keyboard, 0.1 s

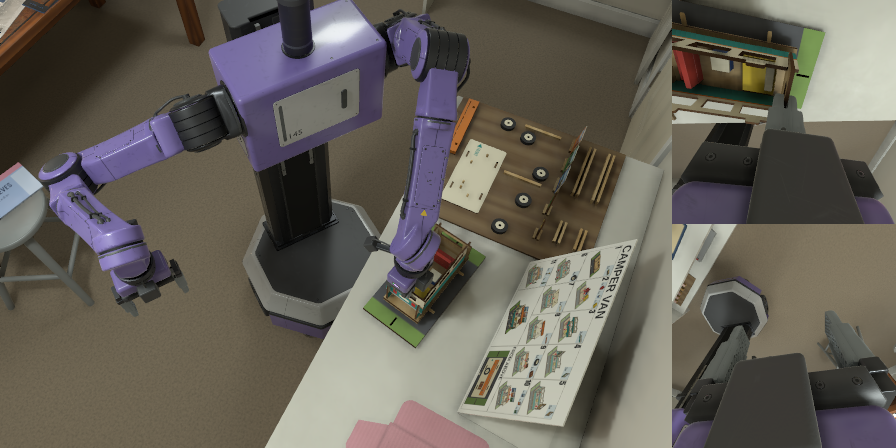R -377 1068 447, 0 100 0, -89 0 -47, 94. L 121 1167 498, 0 100 0, -64 0 -77, 3. Base. Camera 1298, -2 87 49, 100 3 0

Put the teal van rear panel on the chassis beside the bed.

L> x3
